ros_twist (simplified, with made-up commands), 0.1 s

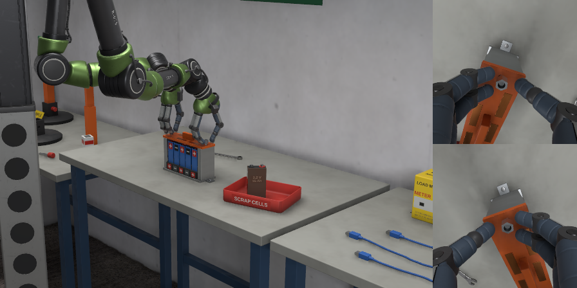R 483 122 145, 0 0 -100, -99 -17 0, 23, tips 0 -20 146, 12 20 147, -12 19 146. L 407 284 146, 0 0 -100, 77 64 0, 23, tips 0 20 146, 12 -20 147, -12 -20 147. Base. Camera -117 -1840 708, 30 92 -27, 95 -31 0

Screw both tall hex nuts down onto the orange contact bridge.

right_twist: {linear: {x: -0.034, y: 0.043, z: 0.019}, angular: {x: -0.02, y: 0.22, z: 0.00}}
right_gripper: {position: 0.023}
right_thumb: {thumb_x: 0.000, thumb_y: 0.000, thumb_z: 0.000}
right_index: {index_x: 0.000, index_y: 0.000, index_z: 0.000}
right_middle: {middle_x: 0.000, middle_y: 0.000, middle_z: 0.000}
left_twist: {linear: {x: -0.048, y: 0.023, z: 0.010}, angular: {x: -0.16, y: 0.15, z: 0.00}}
left_gripper: {position: 0.023}
left_thumb: {thumb_x: 0.000, thumb_y: 0.000, thumb_z: 0.000}
left_index: {index_x: 0.000, index_y: 0.000, index_z: 0.000}
left_middle: {middle_x: 0.000, middle_y: 0.000, middle_z: 0.000}
cmd_vel: {linear: {x: 0.000, y: 0.000}, angular: {z: 0.00}}
